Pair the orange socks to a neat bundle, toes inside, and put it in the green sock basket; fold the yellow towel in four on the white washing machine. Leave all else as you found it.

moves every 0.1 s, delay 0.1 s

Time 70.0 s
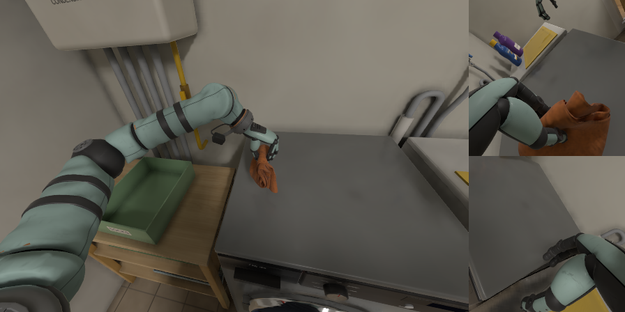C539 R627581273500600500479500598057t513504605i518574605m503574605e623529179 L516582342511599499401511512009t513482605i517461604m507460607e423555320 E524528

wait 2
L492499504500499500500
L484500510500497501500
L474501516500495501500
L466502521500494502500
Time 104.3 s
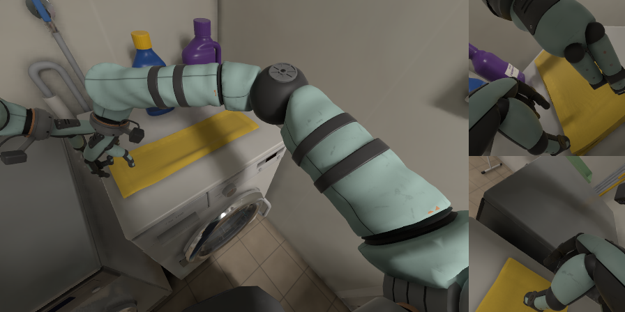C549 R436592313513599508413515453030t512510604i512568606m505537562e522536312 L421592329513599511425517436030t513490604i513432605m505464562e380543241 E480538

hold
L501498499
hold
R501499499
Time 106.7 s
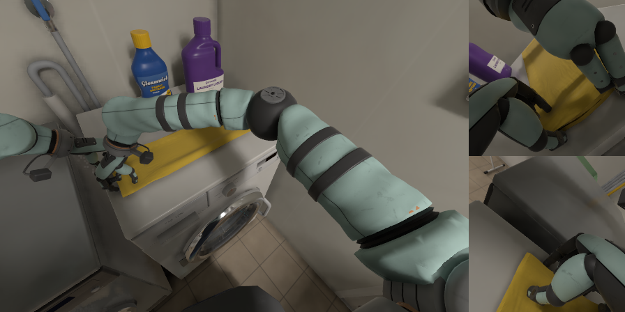C549 R437606311511599506414513451019t513518604i512563605m505537562e522545313 L423606329510599509425513435019t513483604i513439605m505464562e381549243 E480538

R505500501501500498500t500503500i500494500 L503499500501500498500t500496500i500504500
R504500501502500497500t500503500i500494500 L503499501502500498500t500496500i500505500
R504500501502500497500t500504500i500493500e495495497 L503498502502500498500t500496500i500505500
R505500501502500496500t500504500i501493500 L503498501503500497500t500496500i500505500
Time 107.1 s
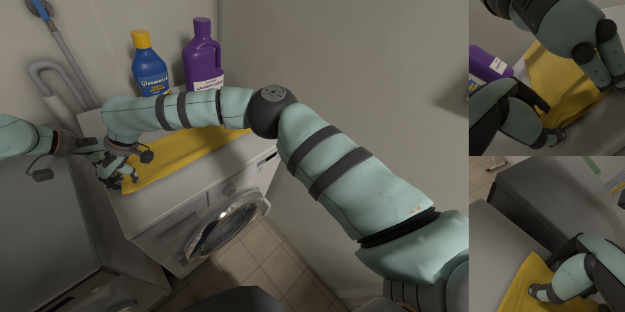C549 R438606312514599508414516451014t512522604i512559606m505537562e522545313 L424606330512599511426516435013t513479604i513443605m505464562e381550243 E480538

R505500501503500495500t500504500i501493500 L503499501503500496500t500495500i500505500
R504501501503500494500t500504500i501493500 L503499501504500495500i500505500
R504501501503500494500t501504500i501493499 L503499501505500495500t500495500i501506500
R504500501503500494500t501504500i501493499 L503499501504500496500t500494500i501506500
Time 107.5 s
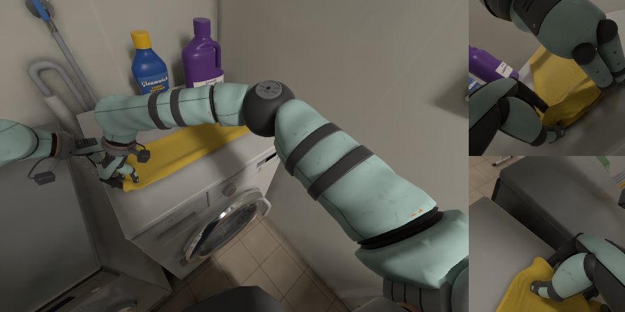C549 R439606313521597511415524452005t512526604i513552606m505537562e519542312 L425606330519597516427525436008t513476605i513448606m505464562e380553242 E480538

R505500501503500496500t501505500i501493500 L503499501503500497500t500493500i501507500
R505499501502500498500t501505500 L503499501t499492499i500503499
R504498501t500506500i501493499 L503497501t499491499
R503492500t500506499i501491497 L503491501t500493498i501508498
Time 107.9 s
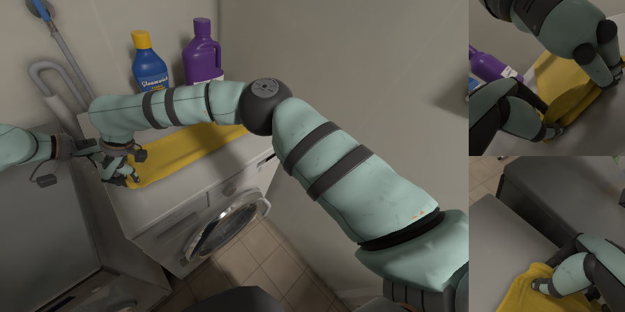C549 R440606313525596514417529453000t512529605i513547607m505537562e518541311 L426606331522596519428530437003t513473606i513450606m505464562e380556241 E480538

R502484500t500508499i500495499 L502483500t501489496i502514496m500500498
R502476499t501508497i502491497 L501477498t501487495i503517495m500500497e500487501
R501472498t501513495i502486495m500500498 L501473498t501486495i503516494e500485501
R501470498501500501500t502517494i503481493m500500497 L501470498m500500497e500486501
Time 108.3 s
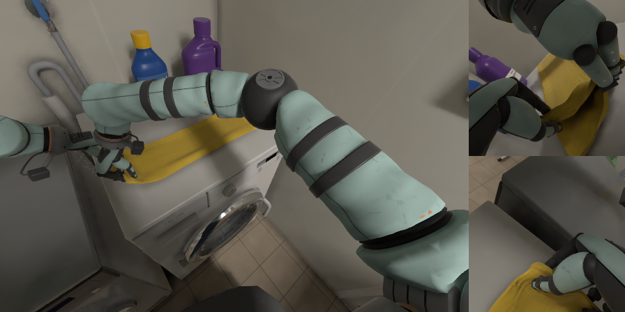C549 R440599313526596515417529453000t512530605i514546606m505537562e518537310 L426599331522596519428530437000t514470605i515456606m505464560e380552240 E480538

R501469498502500503500t502517494 L500469498t501485495e500487500
R501462498502500504500m500500497 L500462499m500500497e500484499
R501456498502500505500 L500455499e501480500
R501452498503500505500m500500497 L500452498m500500497e502479500
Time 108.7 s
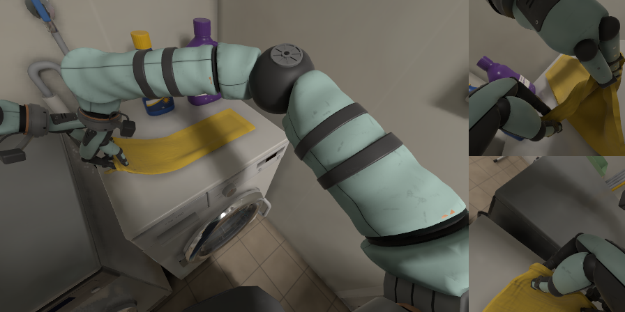C549 R440584313521596517416527454000t513530605i515544606m505537559e521529310 L425584331522596519428530437000t513470605i514456606m505463557e379544239 E480538

R501450497503500505500 L500450498e503479501
R501450497503500504500m500500497 L500450498m500500498e504481502
R501450498502500504500 L499450498m500499498e505481503
R500449498502500505500m500500498 L500449498e506484506
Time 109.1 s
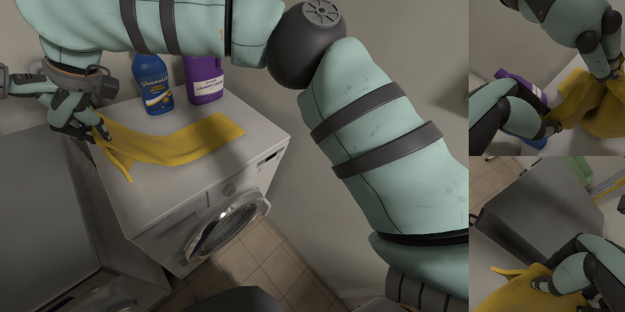C549 R439563312514597522414523455000t513530605i515544606m505537555e524518308 L424563330522596519428530437000t513470605i514456606m505463554e380535238 E480538

R501451497503500505500m500501498 L500451498e506489507
R501455498503500504500e501491494 L500455498e506491509
R501460498502500504500 L501459498e507493510
R501469499502500503500 L501469499
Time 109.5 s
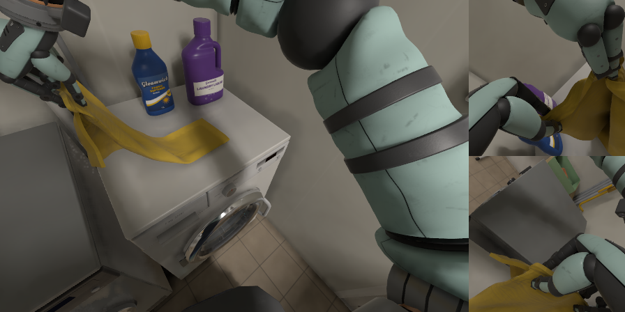C549 R439545312508597525413519455000t513530605i515544606m505537553e525510305 L424545330522596519428529437000t513470605i514456606m505462553e382528240 E480538

R501478499501500502500 L501478499
R501488498e498503499 L501488499
hold
hold
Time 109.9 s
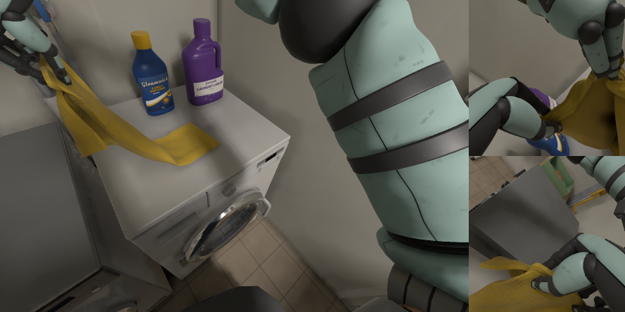C549 R438535312505596526412517456000t513530605i515544606m505538553e525507303 L424535330522596519428530437000t513470605i514456606m505462553e384526242 E480538

hold
hold
hold
hold
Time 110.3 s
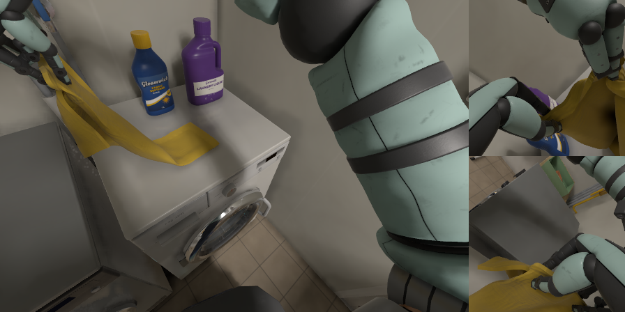C549 R438535312505596526412517456000t513530605i515544606m505538553e525508303 L424535329522596519428530437000t513470605i514456606m505462553e384526241 E480538

R503498499
hold
L502498499
hold
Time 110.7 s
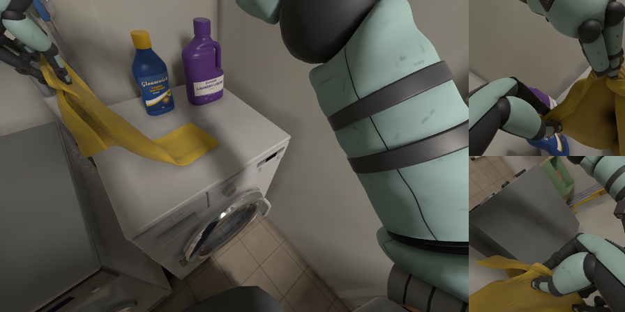C549 R439535312505596526412517456000t513530605i515544606m505538553e525507303 L424535330522596519428530437000t513470605i514456606m505462553e384526241 E480538

hold
hold
hold
hold
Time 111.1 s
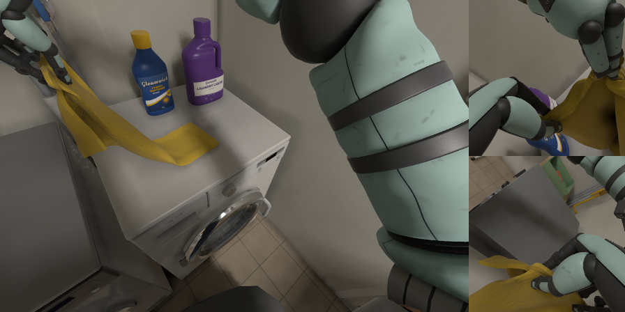C549 R439535312505596526412517456000t513530605i515544606m505538553e525507303 L424535329522596519428530437000t513470605i514456606m505462553e384526241 E480538

hold
hold
hold
hold
hold
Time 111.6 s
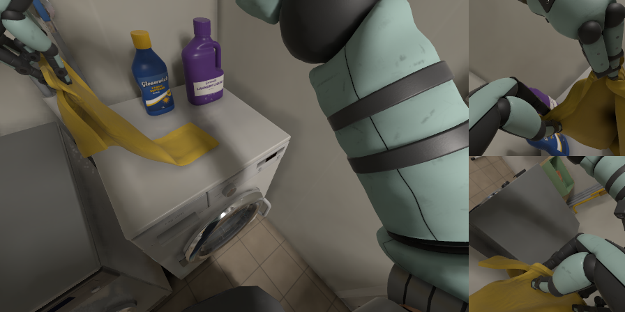C549 R439535312505596526412517456000t513530605i515544606m505538553e525507303 L424535329522596519428530437000t513470605i514456606m505462553e384526241 E480538

hold
R505504502 L505505502
R509511505500500501500 L509512506499500501500
R513520510499500502500 L513520510499499503500
R518526514498499501500 L516526513499499503500
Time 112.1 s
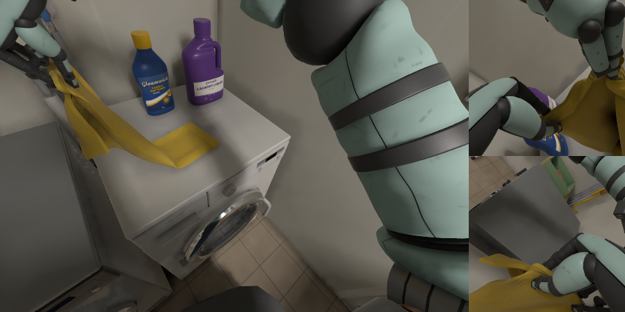C549 R440538313505596526412517456000t513530605i515544606m505538553e528509306 L425538331522596519428529437000t513470605i514456606m505462553e384527243 E480538

R521529516498499501500 L518529515499499503500
R522531517498500501500 L520531517499498503500
R523531519497500502500 L522530518498498504500
R524529520496499502500 L523529518498498505500e516503522
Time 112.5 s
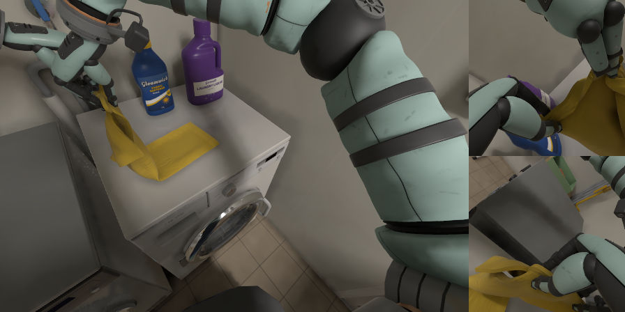C549 R448551320503597523412514455000t513530605i515544606m505538553e537517313 L432551338517597517428524435000t513470605i514456606m505462553e386531248 E480538

R526528521496499502500 L524529519498498506500e519504524
R526528521497499502500 L523528520498498506500e521508525
R526529521497499502500 L523528520498497505500e523509526
R525528521497499502500 L523528520498497504500e524510524
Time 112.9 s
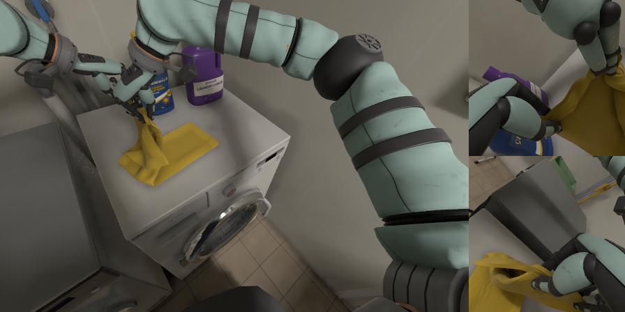C549 R457563328500598518412509453000t513530605i515544606m505538553e548528319 L440563345510599514428517432000t513470605i514456606m505462553e394533258 E480538

R523526519497499501500 L521525518499498504500
R521523517497500501500e513517503 L519522516499498504500
R517517513498500501500 L515517512499499504500
R512512508 L510512508
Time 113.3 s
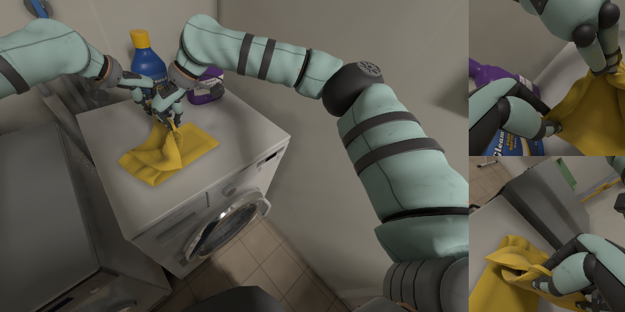C549 R466575337497599514412504452000t513530605i515544606m505538553e556537321 L450575354503599511430510429000t513470605i514456606m505462553e404536267 E480538

R506506503 L505506503500499501500
R501500499500500500500
R500498498
hold
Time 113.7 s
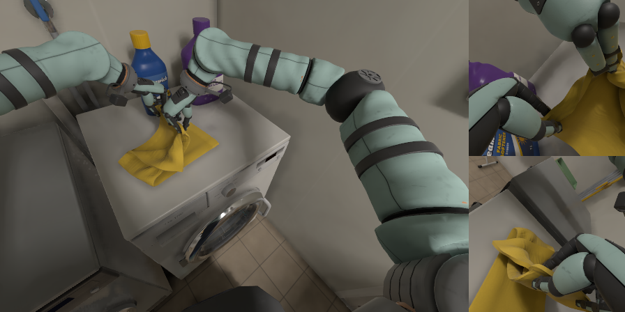C549 R470580341496599512412503452000t512530605i515544606m505538553e558539321 L453580357500600509431507428000t513470605i514456605m505462553e407538270 E480538

R501499499 L501499499
R504503502 L504503502500500501500
R509509506499500501500 L507509506
R514515511498500501500 L512516510499499502500
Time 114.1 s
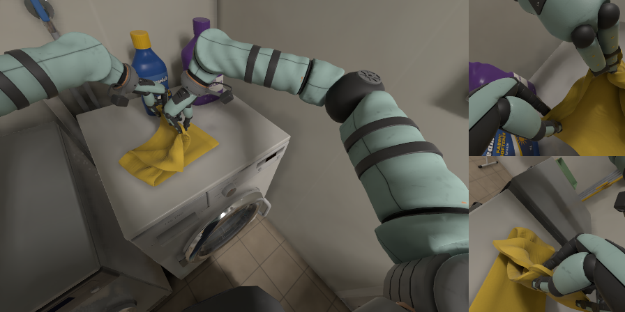C549 R471581341496599512412503452000t512530605i515544606m505538553e559540321 L454581358500600509431507428000t513470605i514456605m505462553e409538271 E480538

R517520514498499501500 L516521513498498504500
R517522514498499502500 L516522513499498504500
R516521512498500502500 L514520511499499503500
R513518509 L511518509499499502500
